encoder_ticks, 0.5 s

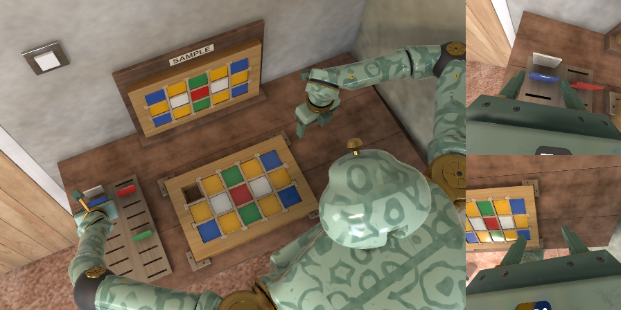R joints 91 51 -100 118 -126 96 38, 395 -216 225, 0 1 -100, 0 -100 -1, 72. L joints 78 46 -126 64 54 -6 57, 597 395 56, 63 -11 -76, -17 -99 0, 72. Torso joints 438. Base. Camera -21 288 1384, 36 -21 -91, -55 -84 -2
3081,2632,914,3387,616,3141,2482,72,2936,2567,612,2775,2661,1979,2699,72,438,0,0,2048

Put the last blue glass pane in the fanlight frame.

3081,2632,914,3388,616,3141,2482,72,2947,2573,606,2787,2664,1973,2699,45,438,0,0,2048
